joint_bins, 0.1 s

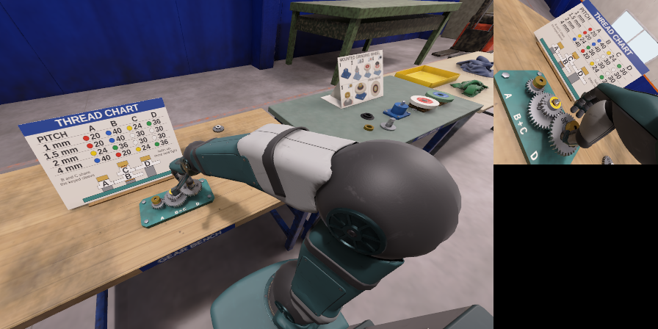R joints -22 -6 128 16 -6, 474 183 961, 11 -2 -99, 89 45 9, 38, tips 15 19 124, 21 72 125, 4 72 125. Torso joints 491. Base. Camera 16 142 1446, 66 -27 -70, -38 -93 0

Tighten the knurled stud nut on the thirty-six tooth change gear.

127 129 127 129 115 84 128 133 127 129 124 127 127 126 127 128 128 128 128
